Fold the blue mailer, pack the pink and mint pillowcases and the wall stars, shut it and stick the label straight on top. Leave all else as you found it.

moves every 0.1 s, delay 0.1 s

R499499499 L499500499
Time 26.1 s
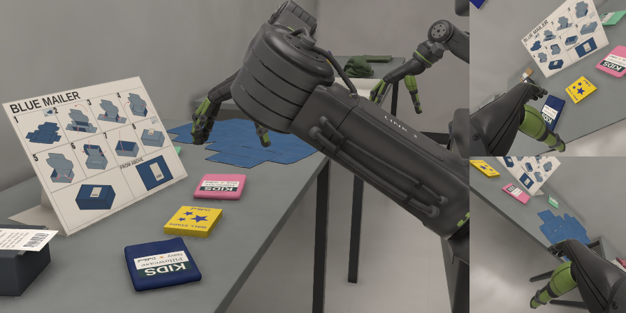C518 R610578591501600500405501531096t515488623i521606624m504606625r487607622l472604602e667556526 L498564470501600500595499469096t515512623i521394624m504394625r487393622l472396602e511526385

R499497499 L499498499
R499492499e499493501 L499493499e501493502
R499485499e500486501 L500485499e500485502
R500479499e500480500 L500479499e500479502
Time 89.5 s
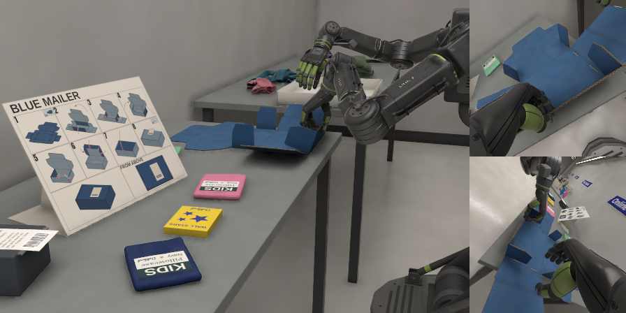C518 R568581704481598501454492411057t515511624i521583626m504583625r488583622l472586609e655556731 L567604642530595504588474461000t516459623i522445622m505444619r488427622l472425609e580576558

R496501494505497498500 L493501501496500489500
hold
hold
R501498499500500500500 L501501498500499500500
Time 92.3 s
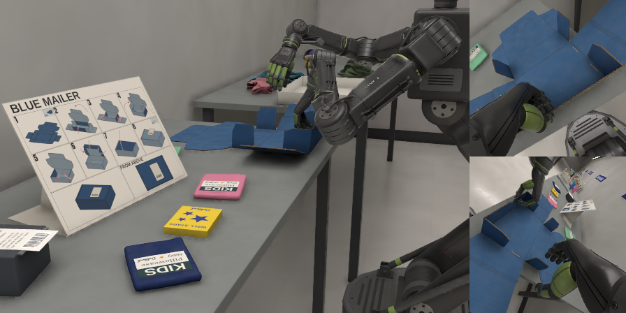C518 R543582713484598506460499408057t515511624i521583626m504583625r488583622l472586609e627555744 L564603643541591500585461463000t515459622i522445622m505444619r488427622l472425609e563580562

L505502497
B501500500
L503502498
hold
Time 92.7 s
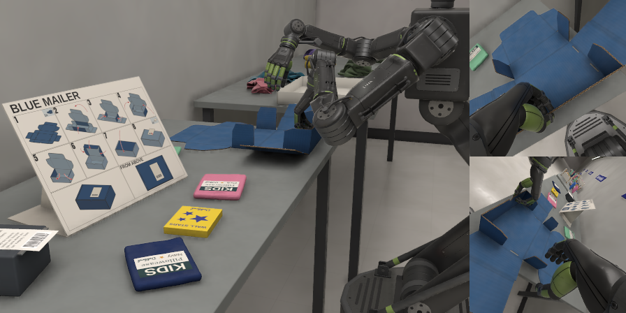C518 R542582714484598506460499408057t515511624i521583626m504583625r488583622l472586609e626555744 L564603643541591500585462463000t515459622i522445622m505444619r488427622l472425609e562580562

hold
R485510490498498493500t500505500i500490500m500490500r500490500l500489500 L500501499500500499500
R471520481495497487500 L500502499e497495497
R467523478495497485500t500505500i500495500m500495500r500495500l500495500 L500504499e496494495
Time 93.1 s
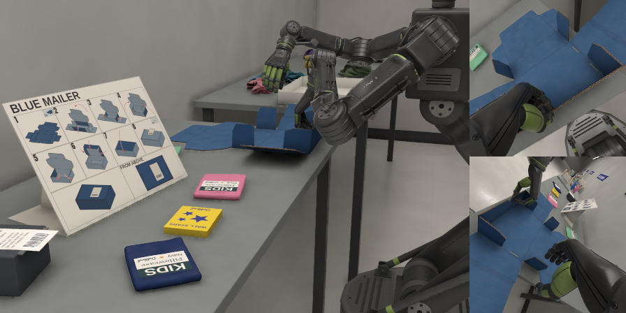C518 R536586710493600501462499407046t515514624i521575626m504575625r487576622l472577609e617555738 L564603643541591500584461463000t515459622i522445622m505444619r488427622l472425609e562579562

R471520481496497487500t500504500i500497500m500497500r500497500l500498500 L501505498e498496496
R479515485497498490500t500504500 L502505498e499498496
R490507492t500504500
Rt500501500i500498500
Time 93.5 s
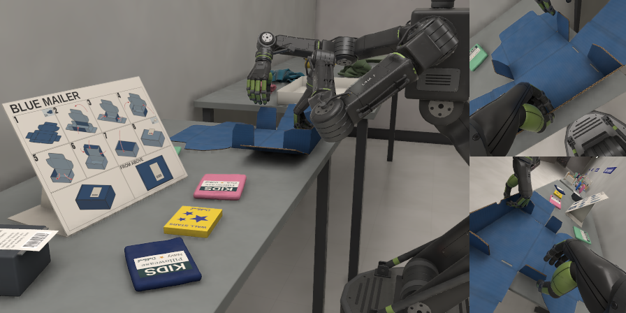C518 R527593704508600497465500406039t515519624i521573626m504572625r488573622l472575609e602552725 L564603643542591500584462463000t515459622i522446622m505445618r488427622l472425609e561577561

Rt500506499i500496499m500498500
R501499501500500500500t500502500i500500499m500501500 L502505498
R500499500i500501500m500501500
hold
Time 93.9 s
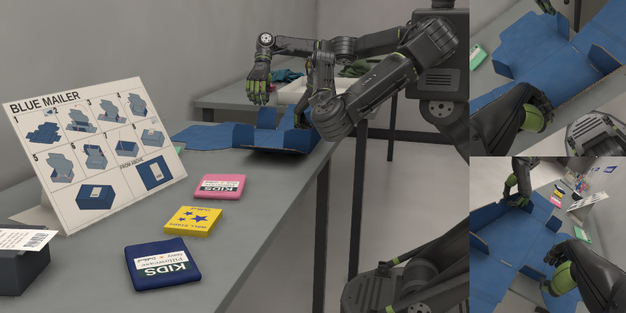C518 R527593704508600497465500406035t515522624i521571625m504573625r488573622l472575609e602551724 L564603643541591500584462463000t515459623i522446622m505445618r488427622l472425609e561577561

hold
hold
hold
R501499500
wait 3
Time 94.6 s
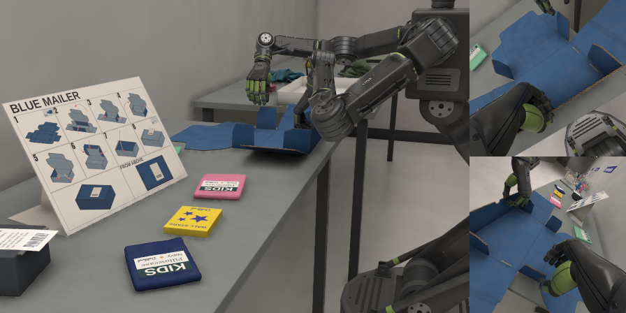C518 R527593704508600497465500406036t515521624i521572625m504573625r488573622l472575609e602551725 L564603643542591500584462463000t515459623i522446622m505445618r488427622l472425609e561577561

R500509500
R500518500
R500523499
R500522499 L502505498
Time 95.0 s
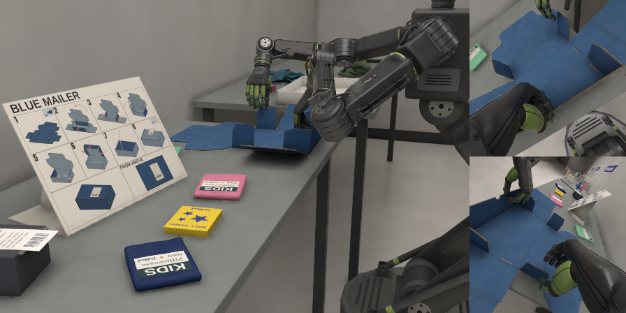C518 R527600705508600497465500406036t515521624i521572625m504573625r488573622l472575609e602554723 L564603643542591500584462463000t515459623i522446622m505445618r488427622l472425609e561577561

R500522500
R500520499
R501512499
hold
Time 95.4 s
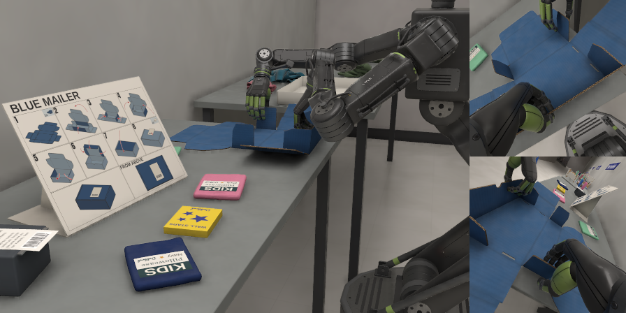C518 R527608704508600497465500406036t515521624i521572625m504573625r488573622l472575609e601557721 L564604643542591500584462463000t515459623i522446622m505445618r488427622l472425609e561577561

hold
hold
Rt501513501i501494501m499494502
Rt501517499i501487497m500488496
Rt502519498i500487497m500488496
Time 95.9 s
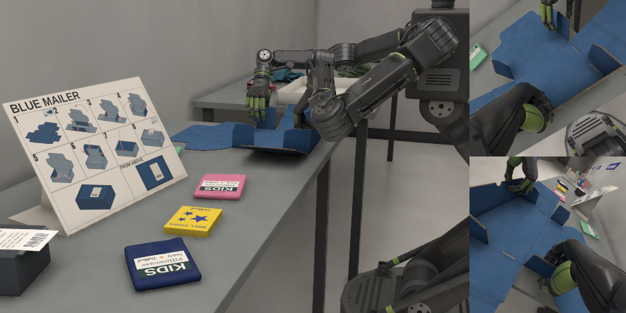C518 R527608705508600497465500406028t516527625i522569626m504570626r488573622l472575609e601557721 L564603643542591500584462463000t515459623i522446622m505445618r488427622l472425609e561577561

Rt503520495i499488496m501488495
Ri499489496m500490495
Rt501510497i499489495m500490495
Rt502515495i499488495m500489494
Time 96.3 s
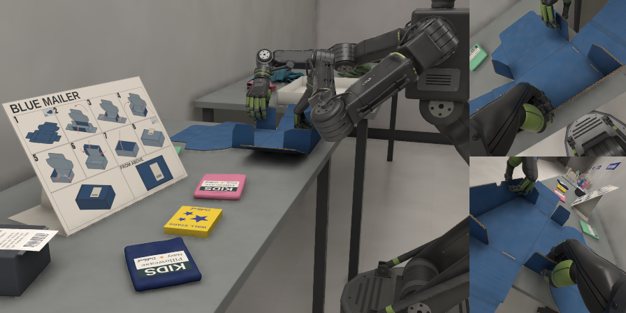C518 R527608705508600497465500406000t518543623i522557622m504557621r488573622l472575609e602557721 L564603643542591500584462463000t515459623i522446622m505445618r488427622l472425609e561577561

Rt502522490i499489494m501489493
R500499499t502525489i499489495
Rt502525488i499489494
Rt501526487
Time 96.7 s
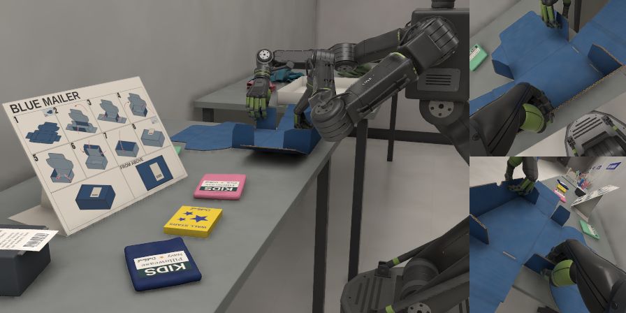C518 R527608705508600497465500406000t517543623i521555622m504556620r488573622l472575609e601557721 L564603643541591500584462463000t515459623i522446622m505445618r488427622l472425609e561577561

Rt501526486m501490494
R501498499
R505494498
R509490496
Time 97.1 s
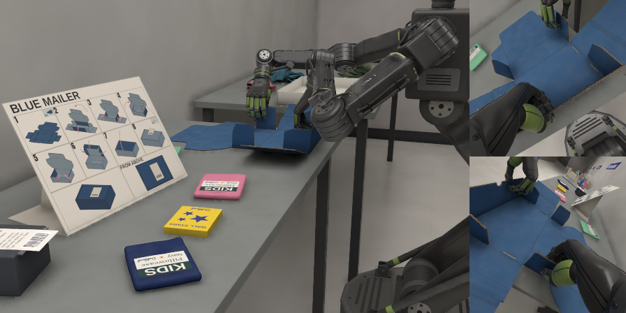C518 R527608705508600497465500406000t517544623i521556622m504556620r488573622l472575609e602558722 L564604643542591500584462463000t515459623i522446622m505445618r488427622l472425609e561577561

R512489495
R514491494500500501500
R515492493501500504500
R516494493503500507500
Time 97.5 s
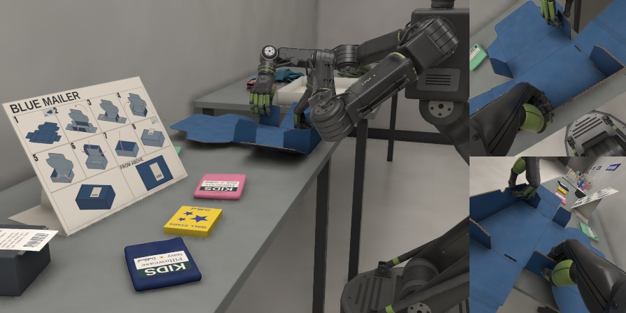C518 R532604703506600498465500406000t517544623i521557622m504556620r488573622l472575609e609560729 L564604643542591500584461463000t515460623i521447621m505446618r488427622l472425609e561578561

R516495493504500511500e527509521
R515497492504500514500e529508521
R514499492504499514500
R513500492504499514500 Li500503499
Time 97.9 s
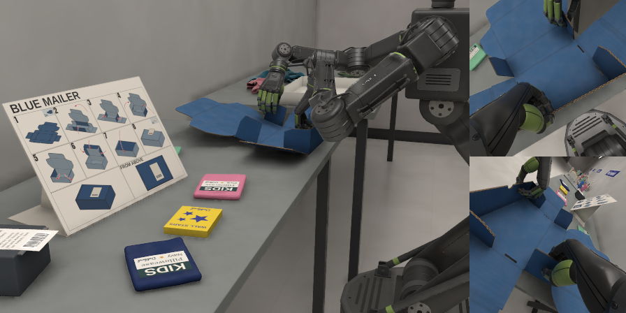C518 R537603702489599505465501406000t517544623i521557622m504556620r488573622l472575609e621564737 L565604643542591500584461462000t515461623i521449621m505446617r488427622l472425609e561578561

R512500492504500515500
R513500492505500515500
R513501492505499515500
R513502492505499515500
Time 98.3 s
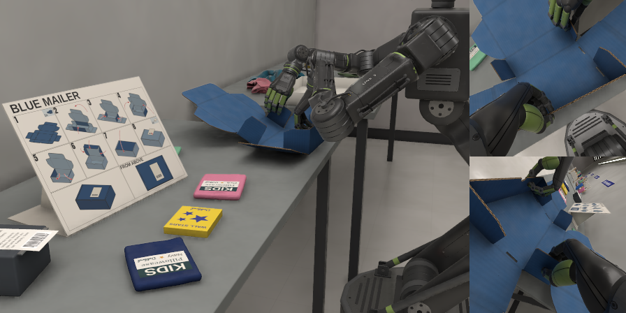C518 R541603701467593514464501407000t517544623i521557622m504556620r488573622l472575609e633567742 L565604643542591500584461463000t514461623i522448621m505446618r488427622l472425609e561577561

R512504492505499515500
R512504492504500515500
R512506492504500515500
R512508493505499514500
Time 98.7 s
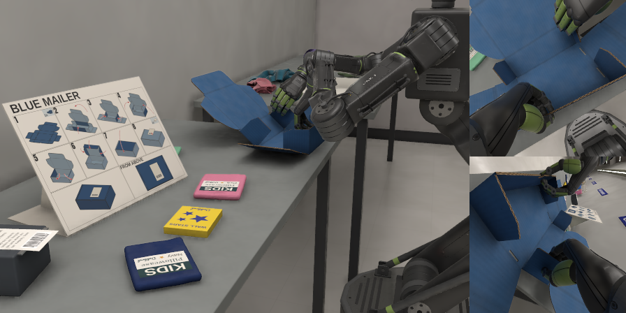C518 R544604699447582521464500407000t517544623i521558622m504557620r488573622l472575609e644570745 L564604643542591500584461463000t514461623i522448621m505446618r488427622l472425609e561577561

R508507494503499508500
hold
R502506497
R502506497500499499500
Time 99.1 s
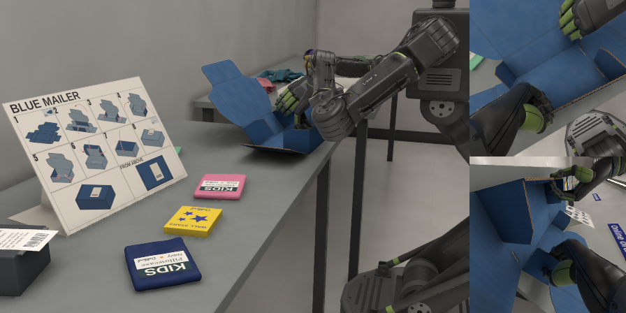C518 R546604698438575523465500406000t516545623i521558622m504557620r488573622l472575609e648571745 L564604643542591500584461463000t514461623i522448621m505446618r488427622l472425609e561577561

R503506498500499500500
R507508497502501503500
R511509497503502506500
R514511496503502507500
